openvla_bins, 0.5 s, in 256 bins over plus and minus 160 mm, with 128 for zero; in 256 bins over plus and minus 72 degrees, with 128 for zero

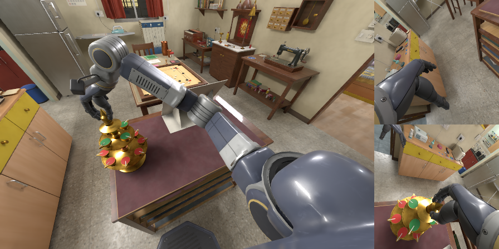R -301 -31 454, 0 70 71, -98 -13 12, 24, tips 15 27 125, 24 65 125, 6 67 125, -10 43 56, -22 42 51. L -671 295 358, 0 70 71, 50 62 -61, 96, tips 15 12 123, 21 -106 124, 4 -106 125, -13 -107 122, -28 -104 102. Base. Head -25 45. Camera 1447, 0 -71 -71

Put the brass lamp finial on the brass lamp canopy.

128 129 128 128 178 177 25 128 128 128 128 128 128 128 127 127 128 128 128 128 128 128 128 128 128 128 128 128 255 128 128 128 128 128 128 128 128 128 128 128 128 128 128 128 128 128 128 128 128
